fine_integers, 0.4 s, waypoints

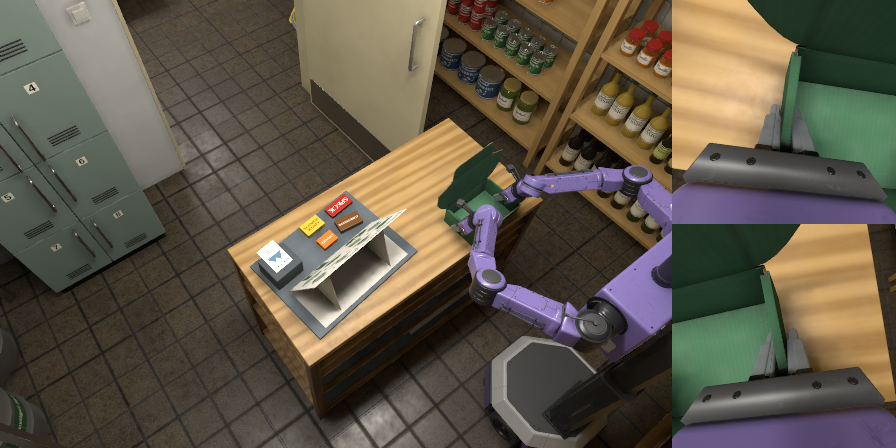R 646 -101 892, 50 -1 -87, 2 -100 2, 15. L 639 130 890, 49 3 -87, 3 -100 -2, 15. Base. Camera 43 1091 2583, 44 -30 -85, -58 -81 -2
64568,-10133,89204,30172,408,8075,1520,63867,12989,89032,-30118,-343,-7820,1470,0,0,0

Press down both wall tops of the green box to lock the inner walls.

64600,-10122,87190,30040,350,8082,1264,64002,12977,87230,-29969,-145,-8043,1303,-13,0,-1
